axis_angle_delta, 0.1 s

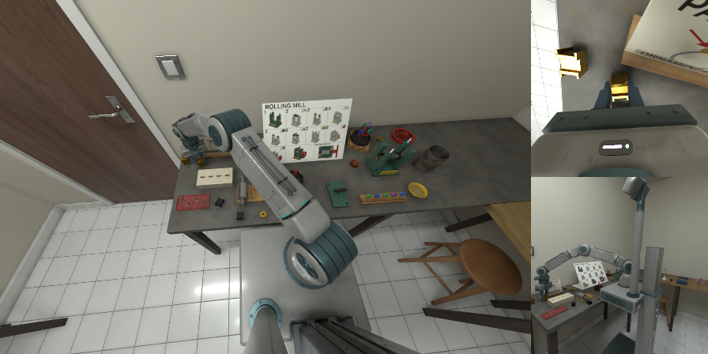R 574 437 833, 2 1 -100, 36 -93 0, 28. Base. Camera -8 145 1565, 53 -4 -85, -8 -100 0

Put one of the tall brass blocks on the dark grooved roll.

position: 0.1 0.0 0.1; rotation: 0.09 0.98 -0.18 0.2; gripper: 0.0
base: 0.0 0.0 0.0
